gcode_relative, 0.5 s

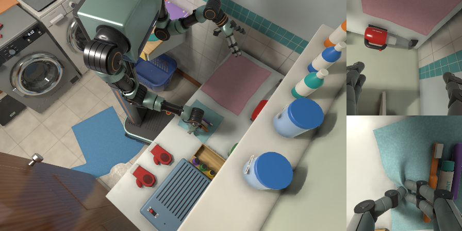R 428 -170 882, 3 6 -100, 34 94 7, 0, tips 0 -5 142, 12 9 145, -12 8 145. L 521 241 1218, 76 0 -64, -1 100 0, 126, tips 0 75 145, 12 -74 147, -12 -74 147. Base. Camera 433 -559 2033, -12 35 -93, 94 33 0

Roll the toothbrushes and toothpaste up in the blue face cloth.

T1 G91 G1 X6.5 Y17.2 Z29.1 A5.6 B-1.6 C-0.2 S0.0
